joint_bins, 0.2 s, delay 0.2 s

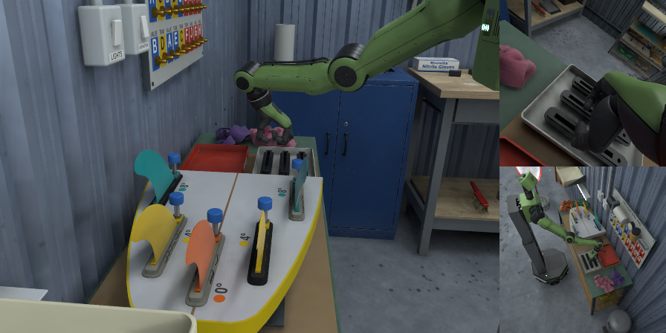R joints 45 28 37 -106 149, 496 -488 72, 18 -8 -98, -97 -17 -16, 12, tips 18 28 107, 18 66 108, 6 43 74, -10 40 66. Torso joints 778. Base. Camera 399 742 485, 12 -92 -36, -99 -14 1

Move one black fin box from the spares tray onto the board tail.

130 125 110 140 133 33 128 128 128 128 128 128 128 128 128 128 128 128 128 128 128 128
